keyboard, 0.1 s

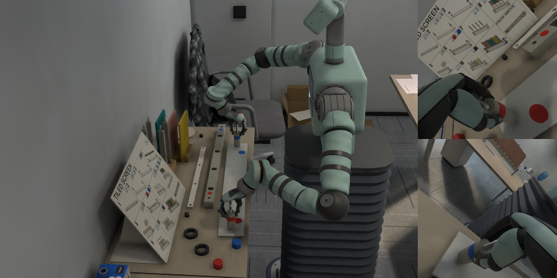R 82 1063 1926, 0 100 0, 97 0 -25, 22, tips 11 20 104, 17 54 104, 3 55 104. L 29 1068 1357, 0 100 -1, 100 0 1, 22, tips 13 -21 105, 18 -55 105, 3 -55 105. Base. Camera 1146, -2 49 87, 100 4 0

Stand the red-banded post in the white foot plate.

R> a1 e11 x15 L> e11 x15
